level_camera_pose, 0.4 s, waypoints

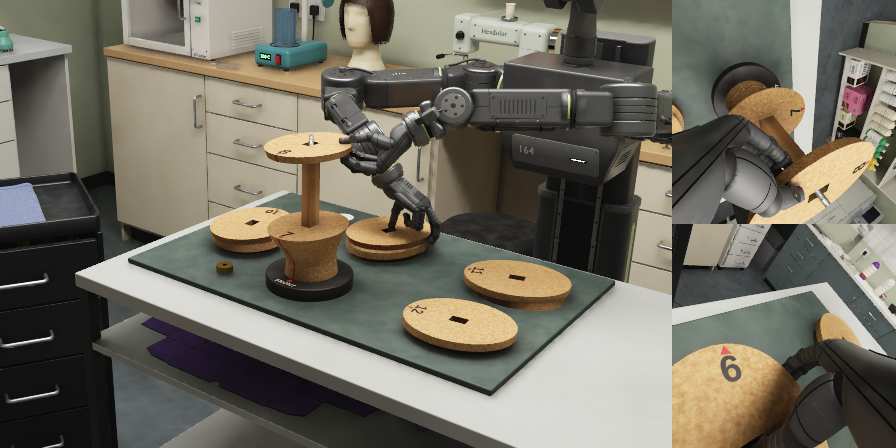R 165 682 1715, -2 100 1, 93 2 -36, 72, tips 13 -3 105, 20 82 106, 5 82 105, -8 33 56, -18 33 50. L 24 464 1555, -99 -13 3, 13 -98 11, 9, tips 13 -26 105, 17 -48 105, 3 -47 105, -11 -46 102, -23 -43 92. Base. Camera 1591, 1 36 93, 100 -2 0
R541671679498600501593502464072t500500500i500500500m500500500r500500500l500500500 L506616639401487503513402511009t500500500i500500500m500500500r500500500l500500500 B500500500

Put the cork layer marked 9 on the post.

R541671679499600500593501464059t500507500i500493500m500492500 L506616639401487503513402511015t500504500i500496500m500498500r500497500l500497500
